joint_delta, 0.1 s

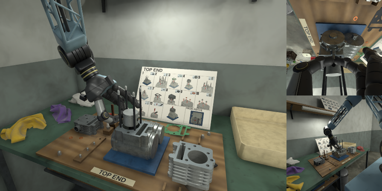R joints 38 34 56 122 -72 67 56, 624 -80 158, 13 -53 -84, 99 13 7, 0, tips 0 -14 158, 30 95 176, 0 9 160, -30 95 177. Torso joints 456. Base. Camera 204 -407 442, 82 45 -35, 48 -88 -1

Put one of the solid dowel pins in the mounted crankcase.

R499503496500495498503499t500508495i500500500m500486491 B500500500
